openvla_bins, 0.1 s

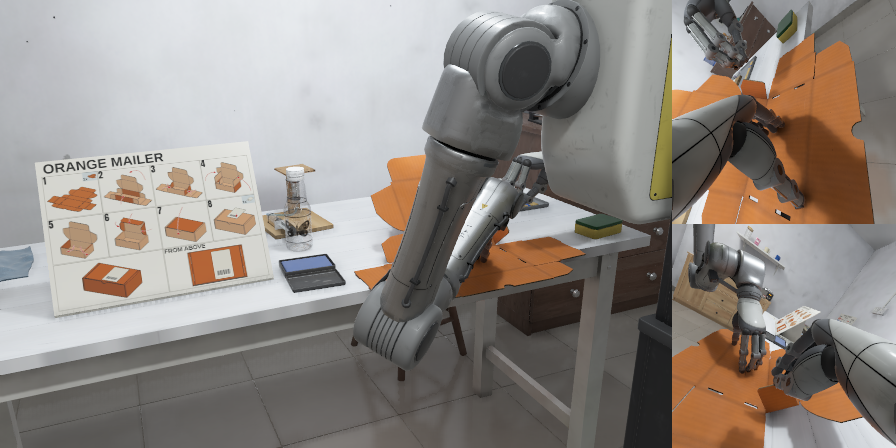R 404 -47 1347, -42 90 9, -86 -37 -34, 0, tips 18 45 133, 25 56 135, 7 54 135, -11 55 131. L 279 85 1259, -13 89 45, -58 30 -76, 99, tips 9 5 134, 23 -110 136, 6 -110 135, -11 -110 131. Base. Camera 1263, -3 -95 -32

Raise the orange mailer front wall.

133 137 118 133 134 132 1 128 128 128 128 128 128 128 128 128 128 128 128 128 123 126 128 128 128 221 128 126 128 128 130 128 128 129 127 128 128 128 128 128 128
